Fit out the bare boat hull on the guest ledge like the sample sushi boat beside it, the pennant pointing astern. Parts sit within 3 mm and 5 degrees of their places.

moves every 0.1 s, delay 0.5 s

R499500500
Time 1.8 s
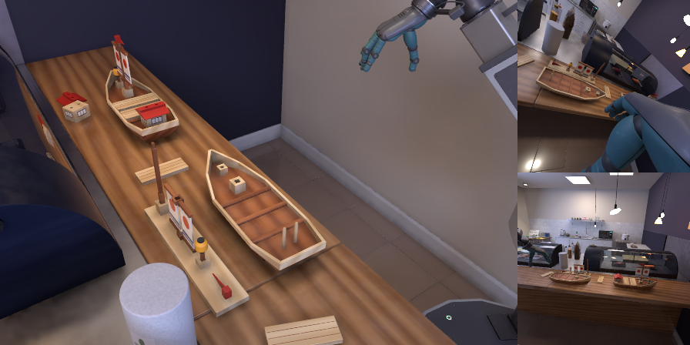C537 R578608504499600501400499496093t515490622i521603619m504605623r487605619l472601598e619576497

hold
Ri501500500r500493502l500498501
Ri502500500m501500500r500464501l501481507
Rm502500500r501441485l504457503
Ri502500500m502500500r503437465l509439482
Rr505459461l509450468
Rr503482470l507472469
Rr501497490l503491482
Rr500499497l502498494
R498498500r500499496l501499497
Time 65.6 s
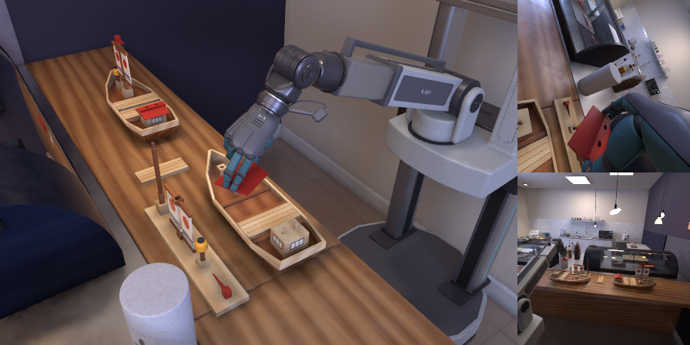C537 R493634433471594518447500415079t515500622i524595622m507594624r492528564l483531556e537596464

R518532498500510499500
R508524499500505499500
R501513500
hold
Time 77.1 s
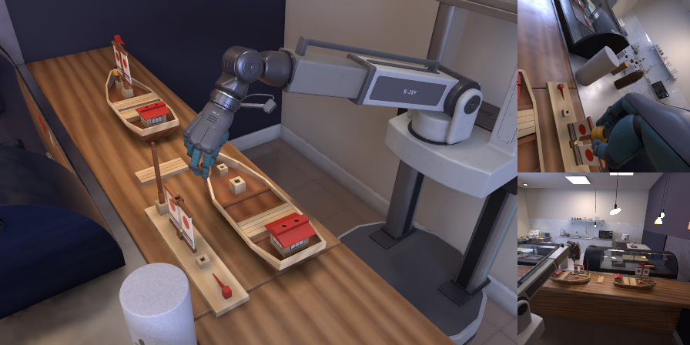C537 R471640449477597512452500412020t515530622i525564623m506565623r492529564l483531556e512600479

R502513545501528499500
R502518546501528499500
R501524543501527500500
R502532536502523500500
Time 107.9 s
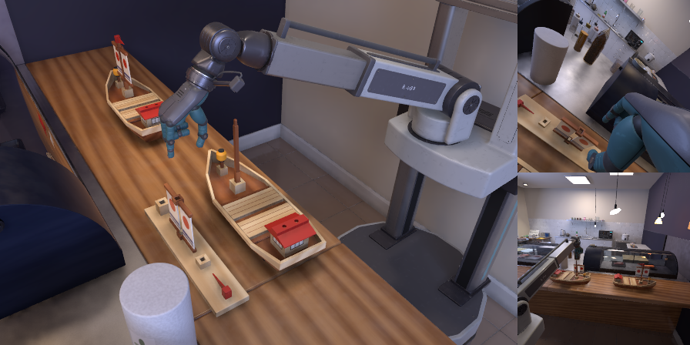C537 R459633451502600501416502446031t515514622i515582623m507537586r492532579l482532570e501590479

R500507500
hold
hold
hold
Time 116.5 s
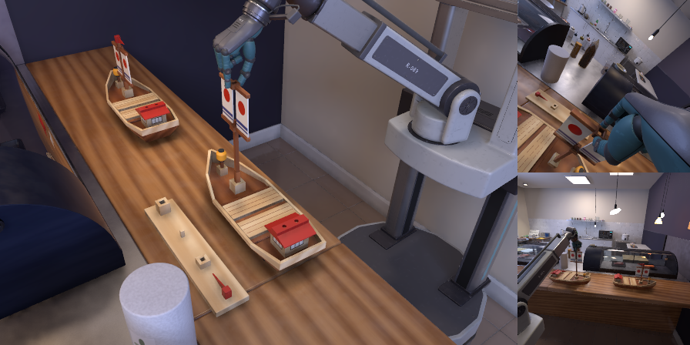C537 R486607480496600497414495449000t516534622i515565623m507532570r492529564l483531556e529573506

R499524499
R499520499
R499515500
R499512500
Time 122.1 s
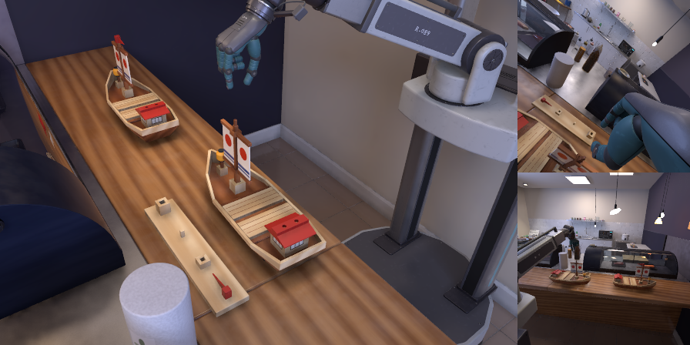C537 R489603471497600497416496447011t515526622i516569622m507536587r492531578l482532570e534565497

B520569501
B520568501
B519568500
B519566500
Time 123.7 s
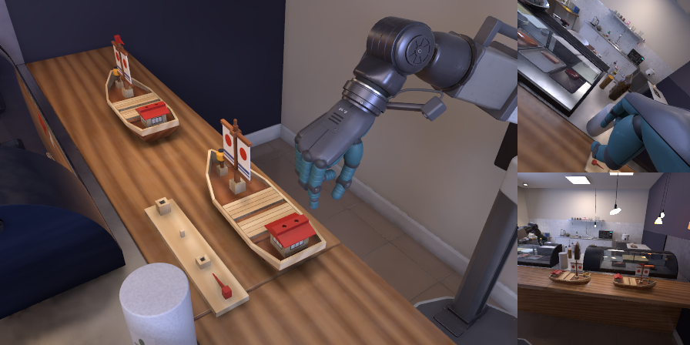C537 R524603375497600497416496446011t515526622i516569622m507536587r492531578l482532570e568565402

hold
hold
hold
R493506504499500498500t500496500i500503501
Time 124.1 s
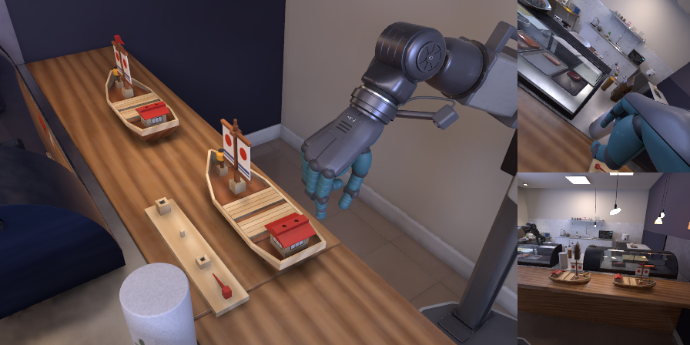C537 R525603372497600497416496446011t515526622i516569622m507536587r492531578l482532570e569565398

R486512509497500496500t500494500i500505501
R477520515495499494500
R471527520494499493500
R468532522493499492500
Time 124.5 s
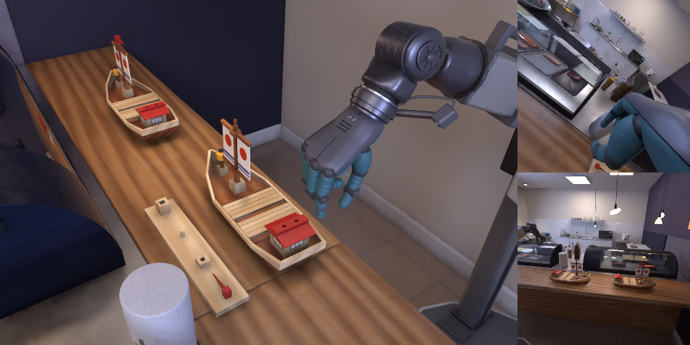C537 R525603372497600497416496446011t515526622i516569622m507536587r492531578l482532570e569565398

R467534523493499491500
R467535522494499491500
R468537522494499491500
R470538521494499492500
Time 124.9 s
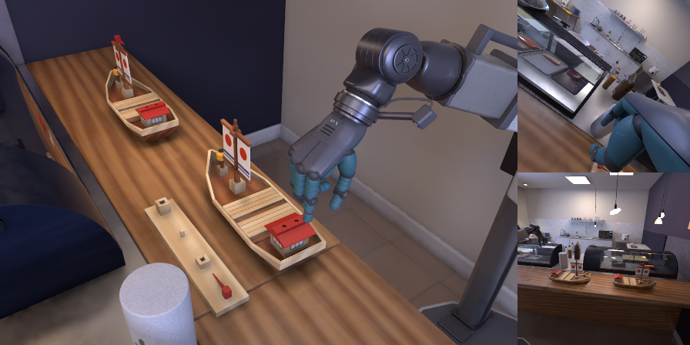C537 R520608375502600493416498446018t515522622i515574623m507536587r492531578l482532570e563568403

R471539520494499493500
R472541518494499493500
R474542517495500493500
R475543517495500493500
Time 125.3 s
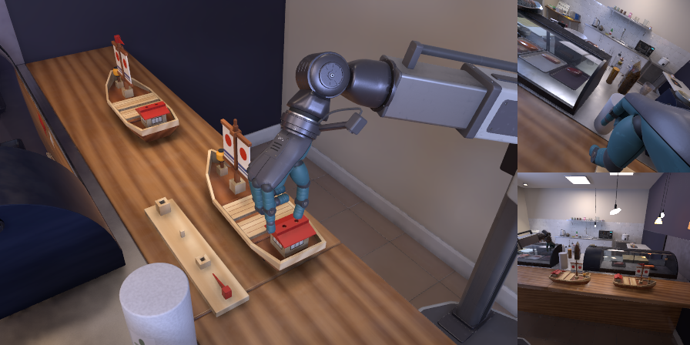C537 R507622385515597483417503444020t515521622i515574623m507536587r492531578l482532570e544580414

R478544515496499494500
R480546514497499495500
R483547511497500496500
R488546508498500497500
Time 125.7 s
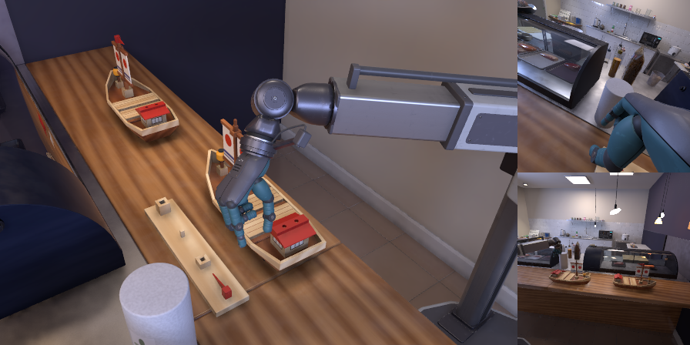C537 R495638393526593474419507442020t515521622i515574623m507536587r492531578l482532570e527595425

R492542505498500498500
R495532503
R498522501
R500511500
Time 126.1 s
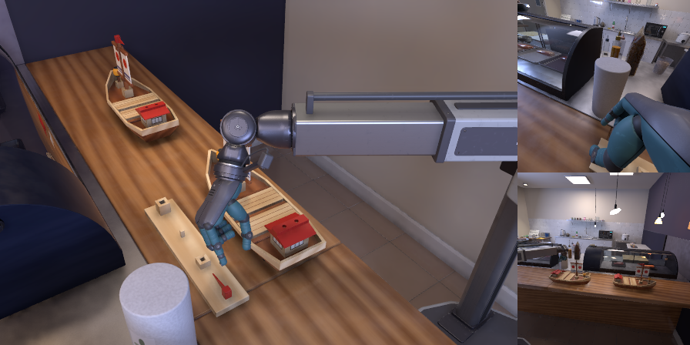C537 R486657400536588469420511440020t515521622i515574623m507536587r492531578l482532570e513613434

hold
hold
hold
hold
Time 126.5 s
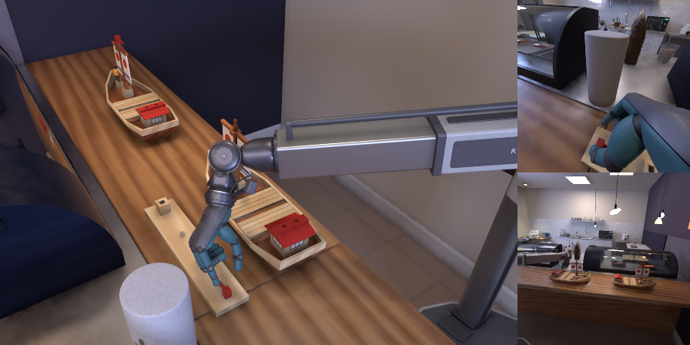C537 R482675403539586466421512440020t515521622i515574623m507536587r492531578l482532570e508629438

hold
R500500498
hold
hold
hold
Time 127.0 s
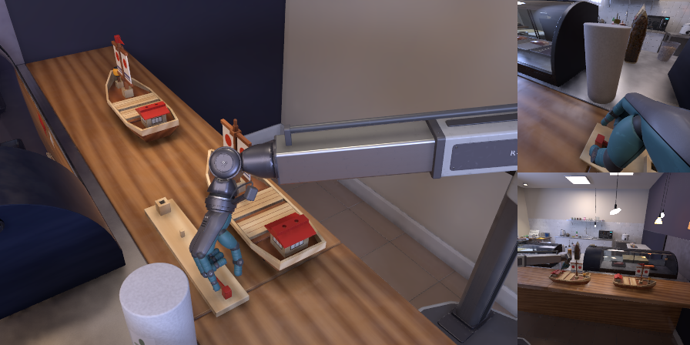C537 R482678403538586466421512440020t515521622i515574623m507536587r492531578l482532570e508631438

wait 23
R500506500500501499500t500501500i499496500
R500512500t500505500i500489499
R500515500
R500515500t500505500i501492499
R500513500t500504500
R500510499t500504500i500501500
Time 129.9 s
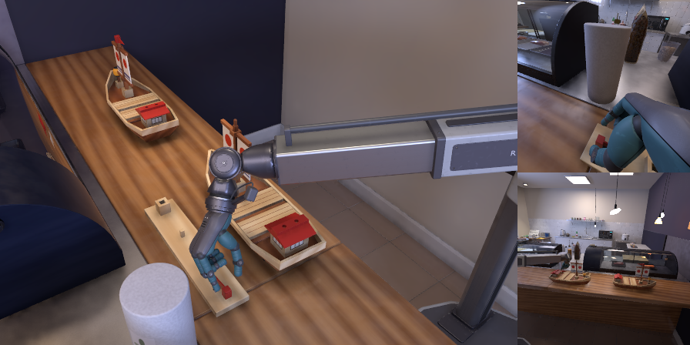C537 R482678402538586466421512440020t515521622i515574623m507536587r492531578l482532570e508631438

R500506499t500504500i499505501
Rt500504500
Rt500505500
R500500500t500505500
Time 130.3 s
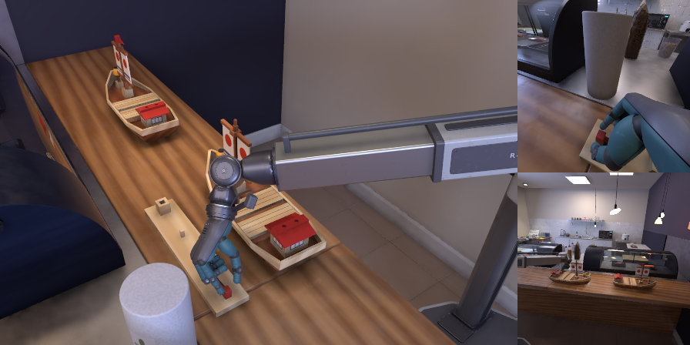C537 R482683403539585466420512441010t515525622i515564622m507536587r492531578l482532570e508636438

Rt500505500
Rt500504500
Rt500504500
hold
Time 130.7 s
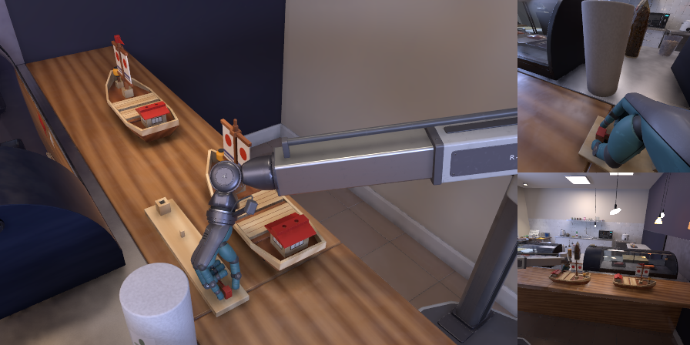C537 R482686402539585466420512441007t515530622i515568623m507536587r492531578l482532570e508639438

Rt499504500
Rt500499500i501498500
Rt500504498i501493499m500500499r500500499
Rt501508496i502488498m500498496r500499496l501499497
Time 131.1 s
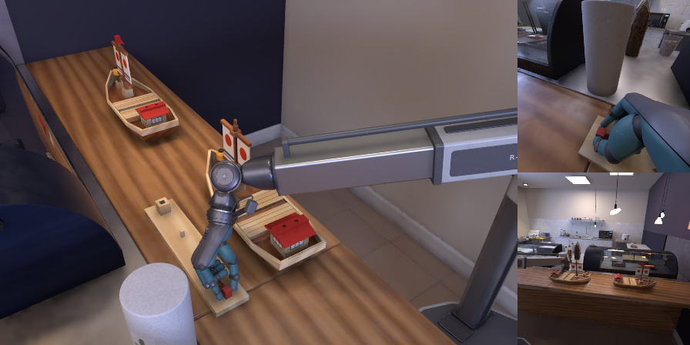C537 R482686403539586466420512441002t515535622i515569623m507536587r492531578l482532570e508639438

Rt501512495i501486497l501499496
Rm500498496r500499496l502499496
R500498499500501500500i501489498m500498496r500499496l502500496
R500490499m500498496r500499496l501500496
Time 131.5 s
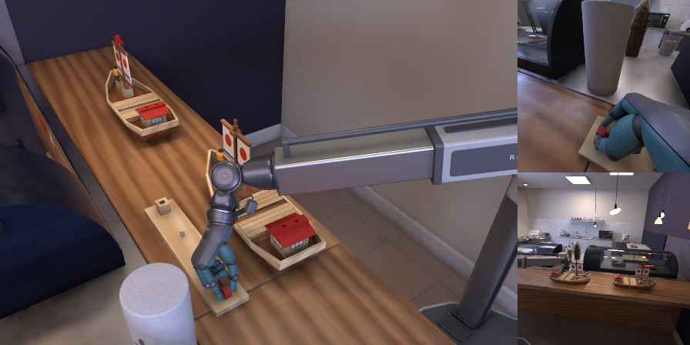C537 R482686403539586466420512441000t515537622i515569623m507536587r492531578l482532570e508639438

R500479500501501500500m500498496r500499496l501499496
R500464502501503500500m500499496r500499496l500499496
R500452504500505500500m500499496r500499496l501500496
R501444510500511500500m500499496r500499496
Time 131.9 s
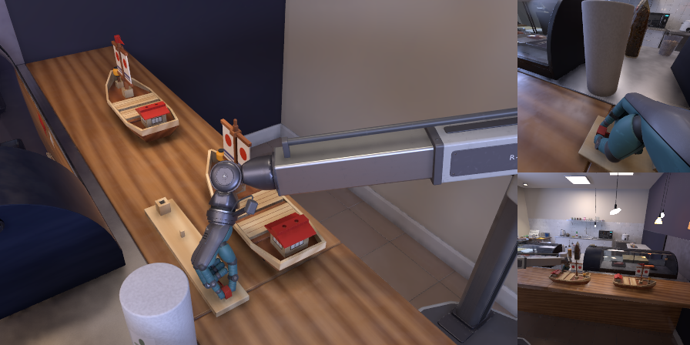C537 R482686403539586466420512441000t515538621i515564622m507535584r492530575l483531566e508639438

R501443516500518500500m500499496r500499496l500500498
R501447521500524500500m500499496r500500496l500500498
R502454523500527500500m500499496r500500496
R502461524500528500500
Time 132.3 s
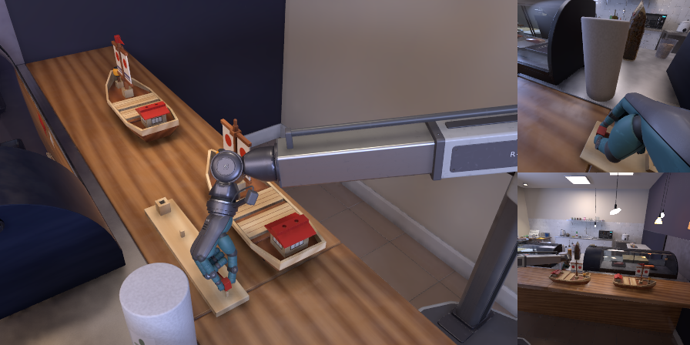C537 R482677403538586465419513443000t515538621i516563622m507533580r492529571l484530562e509631438

R502468524500528500500m500500497r500500497
R502474524500528500500
R502477523500529500500
R502480523500528499500m500501498
